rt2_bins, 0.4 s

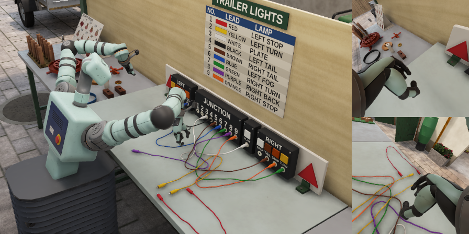R 462 -349 937, 34 -28 -90, -85 -50 -17, 22, tips 13 15 91, 14 64 92, 6 37 62. L 549 308 990, 34 -31 -89, -16 -95 26, 10, tips 14 -23 91, 15 -56 91, 5 -36 62. Base. Camera -384 -1573 1918, 47 73 -50, 84 -54 0

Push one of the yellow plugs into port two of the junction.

0 112 120 119 123 131 69 184 128 128 128 128 128 128 128 128 128 126 130 129 129 130 127 222 128 128 128 128 128 128 128 128 128 128 128 128
